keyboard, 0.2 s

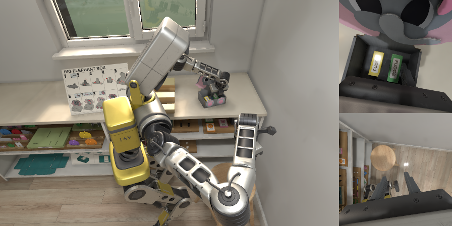R 273 707 508, 20 98 7, 34 0 -94, 46. L 259 881 1142, -12 90 42, 96 0 27, 29. Base. Camera 923, -4 67 74, 100 5 0

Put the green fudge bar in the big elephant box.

L> f4 x3
